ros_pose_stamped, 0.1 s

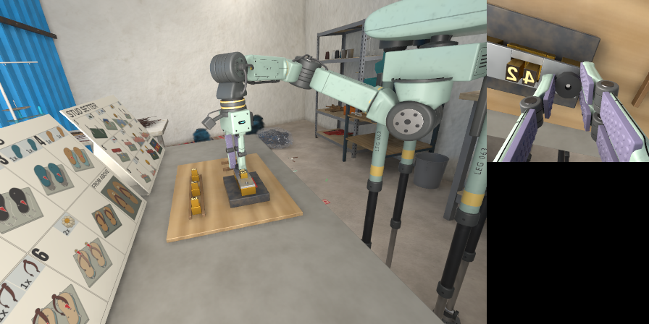R 658 -241 76, 0 0 -100, -12 -99 0, 25. Base. Camera 973 283 324, -49 -79 -37, -82 56 -9
pose: {position: {x: 0.6576, y: -0.2411, z: 0.0765}, orientation: {x: -0.998, y: 0.062, z: 0.000, w: 0.001}}
gripper: {position: 0.0246}
base: {forward: 0.0000, left: 0.0000, turn_left: 0.000}

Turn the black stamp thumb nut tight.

pose: {position: {x: 0.6574, y: -0.2408, z: 0.0765}, orientation: {x: -0.982, y: 0.187, z: 0.004, w: 0.000}}
gripper: {position: 0.0219}
base: {forward: -0.0002, left: 0.0000, turn_left: 0.000}
